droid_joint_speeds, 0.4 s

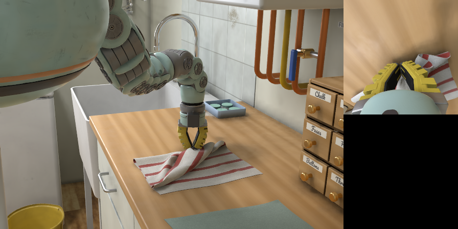R joints 41 10 -27 14 -46 -32 -40, 636 -38 20, 0 -2 -100, 43 -90 2, 0. Torso joints 758. Camera -401 -477 470, 86 42 -31, 44 -90 0

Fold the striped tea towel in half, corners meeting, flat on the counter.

[-0.01, 0.00, -0.01, 0.19, -0.05, -0.17, -0.09, 1.00, 0.000]
